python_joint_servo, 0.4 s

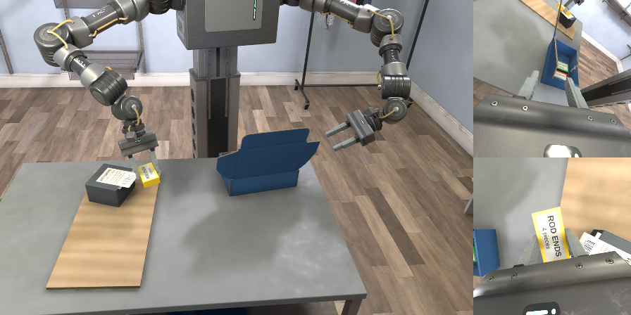R joints 52 67 -78 110 -45 -26 112, 486 -390 131, 40 15 -90, 11 -99 -12, 49. L joints 80 37 -119 65 -17 60 61, 570 209 200, -18 -85 -49, -96 5 26, 52. Torso joints 799. Base. Camera 1484 -459 876, -77 28 -57, 32 95 4
right.servo_j([0.914, 1.168, -1.369, 1.916, -0.784, -0.458, 1.955])
right.gripper.move(0.049)
left.servo_j([1.392, 0.653, -2.074, 1.140, -0.299, 1.050, 1.065])
left.gripper.move(0.052)
torso.move(0.799)
base.move(0.000, 0.000, 0.000)

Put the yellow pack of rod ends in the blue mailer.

right.servo_j([0.891, 1.003, -1.421, 2.119, -0.801, -0.680, 2.040])
right.gripper.move(0.047)
left.servo_j([1.393, 0.653, -2.074, 1.139, -0.300, 1.052, 1.066])
torso.move(0.798)
